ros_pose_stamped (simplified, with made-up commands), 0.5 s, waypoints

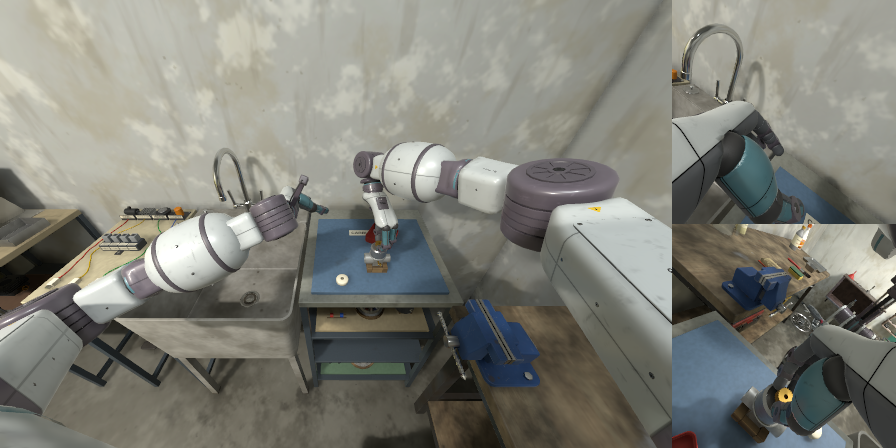R 733 1 140, -1 3 -100, -89 -45 -1, 17, tips 23 40 152, 33 75 154, 9 79 154. L 736 227 252, 68 -46 -57, -56 -83 1, 44, tips 22 -14 153, 22 -101 154, 8 -54 93. Camera 163 21 654, 76 18 -62, 23 -97 0
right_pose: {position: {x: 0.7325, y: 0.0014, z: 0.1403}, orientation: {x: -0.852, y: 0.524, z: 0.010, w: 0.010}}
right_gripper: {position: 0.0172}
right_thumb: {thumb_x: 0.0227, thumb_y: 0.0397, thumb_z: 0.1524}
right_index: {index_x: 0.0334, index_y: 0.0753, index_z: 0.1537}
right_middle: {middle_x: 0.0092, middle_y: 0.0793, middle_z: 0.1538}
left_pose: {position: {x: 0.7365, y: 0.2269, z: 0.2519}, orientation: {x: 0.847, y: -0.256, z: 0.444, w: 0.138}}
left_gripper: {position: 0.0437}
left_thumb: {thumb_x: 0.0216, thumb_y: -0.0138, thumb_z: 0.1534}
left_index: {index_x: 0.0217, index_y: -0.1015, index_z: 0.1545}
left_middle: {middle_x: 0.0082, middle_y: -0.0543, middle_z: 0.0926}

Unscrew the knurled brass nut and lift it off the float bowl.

right_pose: {position: {x: 0.7310, y: 0.0024, z: 0.1406}, orientation: {x: -1.000, y: 0.024, z: 0.003, w: 0.005}}
right_gripper: {position: 0.0012}
right_thumb: {thumb_x: 0.0224, thumb_y: 0.0525, thumb_z: 0.1483}
right_index: {index_x: 0.0322, index_y: 0.0686, index_z: 0.1520}
right_middle: {middle_x: 0.0087, middle_y: 0.0727, middle_z: 0.1516}
left_pose: {position: {x: 0.7358, y: 0.2261, z: 0.2528}, orientation: {x: 0.847, y: -0.257, z: 0.444, w: 0.138}}
left_gripper: {position: 0.0442}
left_thumb: {thumb_x: 0.0217, thumb_y: -0.0134, thumb_z: 0.1534}
left_index: {index_x: 0.0216, index_y: -0.1015, index_z: 0.1546}
left_middle: {middle_x: 0.0082, middle_y: -0.0550, middle_z: 0.0932}
